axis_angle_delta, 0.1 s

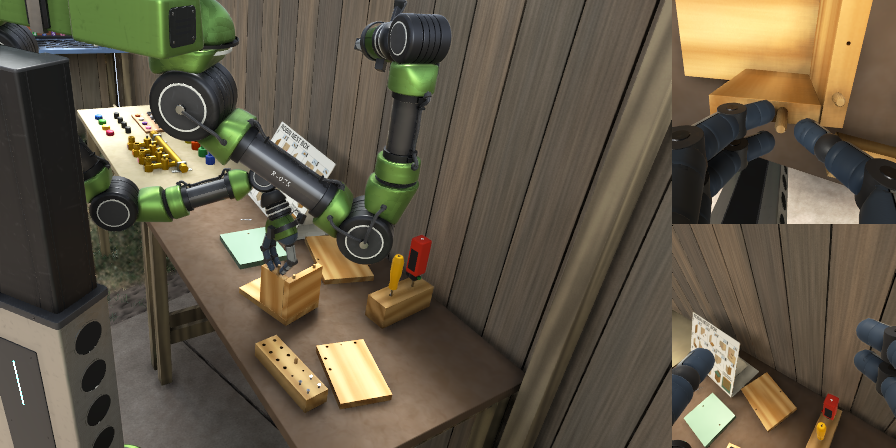R 374 -485 1573, 94 6 -33, 5 -100 -2, 96, tips 0 -57 145, 12 56 146, -12 56 147. L 361 -273 1014, 5 3 -100, -35 -94 -4, 13, tips 0 16 146, 12 -15 147, -12 -13 146. Base. Camera -684 -748 1781, 83 27 -48, 36 -93 11

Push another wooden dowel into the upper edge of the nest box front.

right rotation: -0.56 0.83 0.00 0.1; gripper: 9.7; thumb: 0.0 -0.1 0.0; index: 0.0 0.1 0.0; middle: 0.0 0.1 0.0
left position: 0.0 0.0 0.9; gripper: 1.3; thumb: 0.0 0.1 0.0; index: 0.0 0.0 0.0; middle: 0.0 -0.1 0.1
base: 0.0 0.0 0.0
